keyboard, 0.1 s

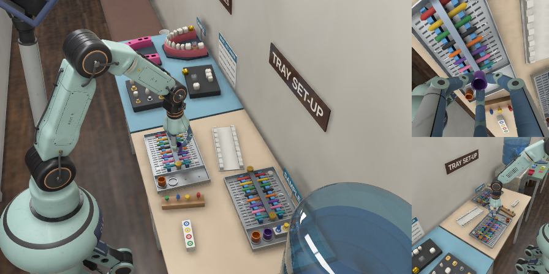R -123 1053 1115, 1 100 2, 73 1 -68, 24, tips 0 -22 146, 16 9 146, -17 10 146. Base. Camera 1168, -1 67 74, 100 2 0

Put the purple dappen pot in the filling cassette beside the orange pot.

> a5 f10 s20 e1 x15 thumb 0 -3 1 index 4 2 1 middle -3 2 1
